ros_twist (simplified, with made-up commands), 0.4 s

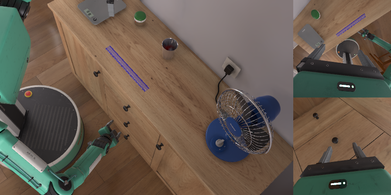R 526 -42 164, 24 74 -63, -61 62 50, 69. L 506 231 839, 0 0 -100, 0 -100 0, 110. Camera 654 -589 1714, 2 44 -90, 99 9 6

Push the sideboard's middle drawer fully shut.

right_twist: {linear: {x: -0.071, y: -0.071, z: 0.048}, angular: {x: 0.02, y: 0.01, z: 0.00}}
right_gripper: {position: 0.080}
left_twist: {linear: {x: 0.000, y: 0.000, z: 0.000}, angular: {x: 0.00, y: 0.00, z: 0.00}}
left_gripper: {position: 0.110}
